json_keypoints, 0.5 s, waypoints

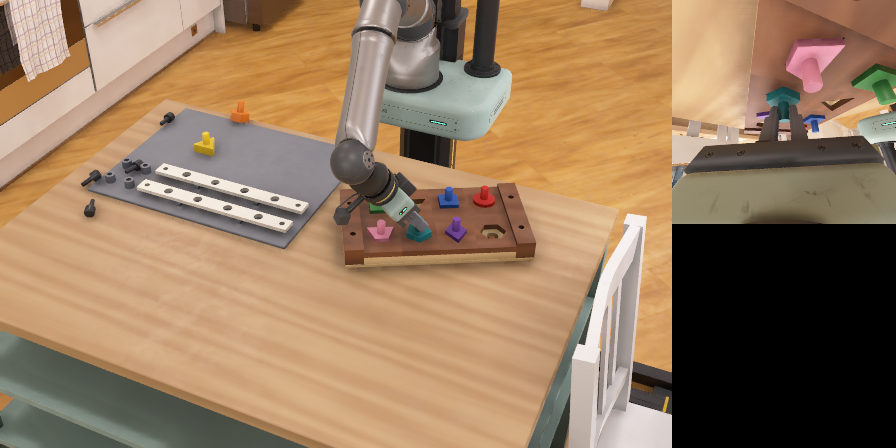R 574 232 70, -48 39 -79, -62 -78 0, 14. Camera 1871 694 1098, -72 -35 -60, -43 90 -1
{"arm": {"points": [632.4, 185.8, 163.9, 585.0, 245.6, 69.7, 563.7, 218.8, 69.6]}}

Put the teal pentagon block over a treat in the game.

{"arm": {"points": [632.3, 185.8, 157.7, 588.3, 249.9, 63.5, 560.2, 214.5, 63.3]}}
